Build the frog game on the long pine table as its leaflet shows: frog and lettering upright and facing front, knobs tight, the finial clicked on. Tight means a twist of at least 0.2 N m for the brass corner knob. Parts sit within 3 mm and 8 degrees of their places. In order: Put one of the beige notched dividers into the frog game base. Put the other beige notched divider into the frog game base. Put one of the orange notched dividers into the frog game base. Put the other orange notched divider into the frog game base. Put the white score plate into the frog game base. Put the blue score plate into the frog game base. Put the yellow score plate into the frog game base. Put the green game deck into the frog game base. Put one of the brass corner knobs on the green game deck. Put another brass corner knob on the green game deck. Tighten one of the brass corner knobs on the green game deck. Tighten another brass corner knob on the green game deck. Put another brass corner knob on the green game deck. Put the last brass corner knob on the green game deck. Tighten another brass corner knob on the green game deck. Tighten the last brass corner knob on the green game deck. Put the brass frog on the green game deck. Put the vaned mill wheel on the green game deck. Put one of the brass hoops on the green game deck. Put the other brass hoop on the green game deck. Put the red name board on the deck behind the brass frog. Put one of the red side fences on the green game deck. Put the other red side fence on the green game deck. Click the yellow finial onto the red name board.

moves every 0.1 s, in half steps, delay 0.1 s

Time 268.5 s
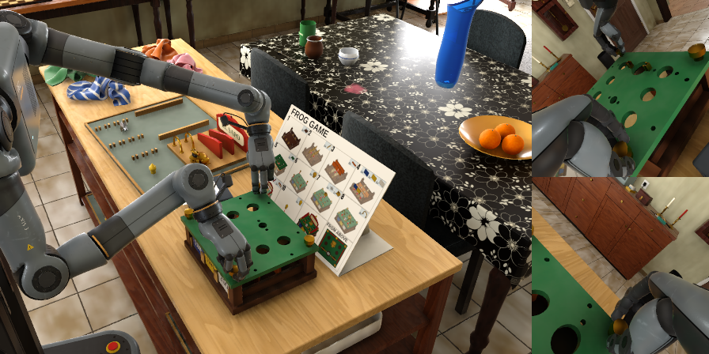C535 R481714460501600500558499418017t516530623i525563624m506564625r486542557e390688436 L492715538499600499484501599017t517470623i525436625m506436624r486457557e407645579

hold
R498500500500500502500
hold
hold
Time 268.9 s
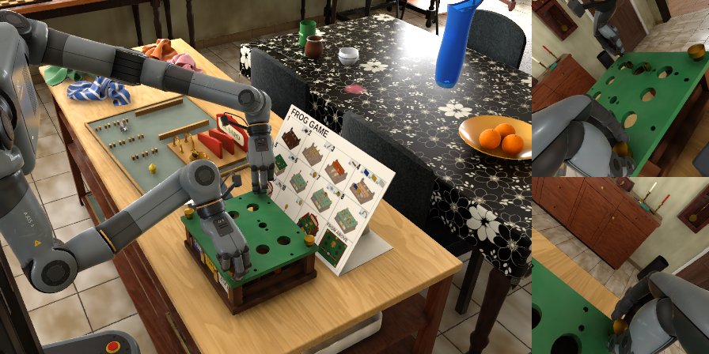C535 R481714460500600500554499416017t516530623i525563624m506564625r486542557e391688437 L492715538499600499484501599017t517470623i525437625m506436624r486457557e407645578

R496500500500496500500t501509498i500496499m500495499 L498500502502498500500t500491497i500506498m500505498
R496500500500492500500t500499500i500499500m500499500 L500500502502494498500t500501500i500501500m500501500
R498500500500488500500i500501500m500501500 L500500502502490498500i500499500m500499500
R498500500500482500500t500499500i500501500m500502500 L500500504502486500500t500501500i500498500m500498500
